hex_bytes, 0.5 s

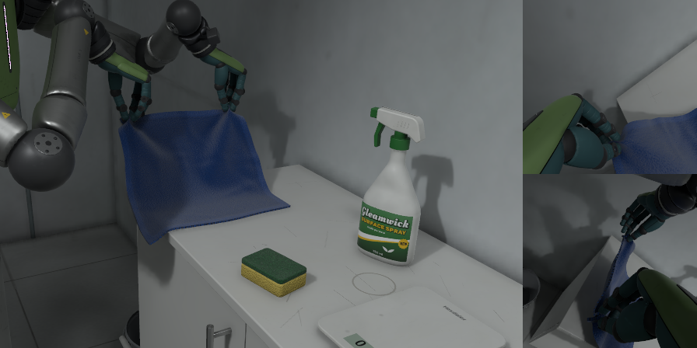R -257 314 1168, 0 100 1, 86 0 51, 0, tips 15 37 125, 22 53 126, 4 52 126, -13 47 121, -27 49 110. L -58 316 1291, 1 100 1, -85 1 -52, 0, tips 14 -38 125, 20 -53 126, 3 -53 125, -13 -47 122, -28 -49 109. Camera 497, 2 35 94, 100 -5 0

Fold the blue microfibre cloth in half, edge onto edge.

7F380278C800800800FFF8008008008008008008008008008008008008008008008087F9783800800800FF3800800800800800800800800800800800800800800800
